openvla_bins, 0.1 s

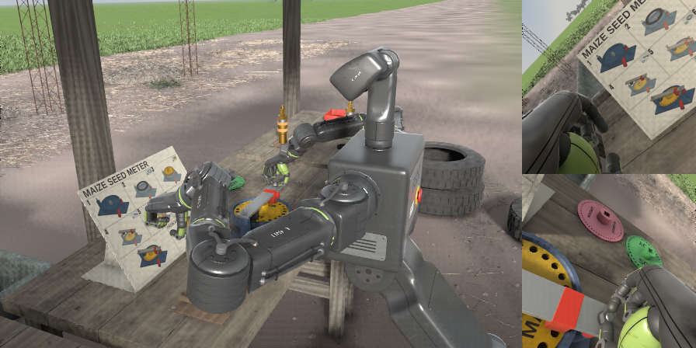R 49 41 1646, 0 94 35, -82 -21 54, 5, tips 17 32 107, 18 59 107, 7 45 63, -10 43 56, -22 42 51. L -226 139 1110, -22 87 43, 84 40 -38, 15, tips 17 -26 106, 17 -69 108, 6 -43 74, -10 -40 66, -22 -39 60. Base. Camera 714, -2 -94 -35

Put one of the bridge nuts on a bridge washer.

129 129 128 129 164 143 0 128 128 128 128 128 128 128 128 128 128 128 128 128 128 128 128 128 128 128 128 128 41 128 128 128 128 128 128 128 128 128 128 128 128 128 128 128 128 128 128
